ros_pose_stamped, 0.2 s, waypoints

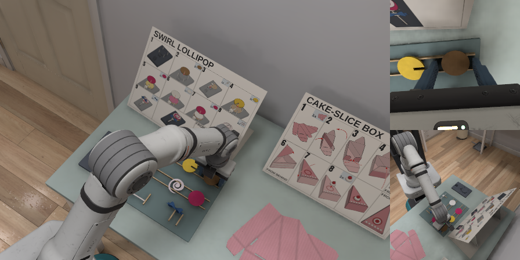R 583 8 19, 0 0 -100, 31 -95 0, 61. Camera 150 -272 1053, 41 36 -84, 75 -65 9
pose: {position: {x: 0.5830, y: 0.0080, z: 0.0185}, orientation: {x: 0.988, y: 0.156, z: 0.001, w: 0.002}}
gripper: {position: 0.0615}

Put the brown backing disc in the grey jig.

pose: {position: {x: 0.5829, y: 0.0079, z: 0.0186}, orientation: {x: 0.988, y: 0.156, z: 0.001, w: 0.002}}
gripper: {position: 0.0470}
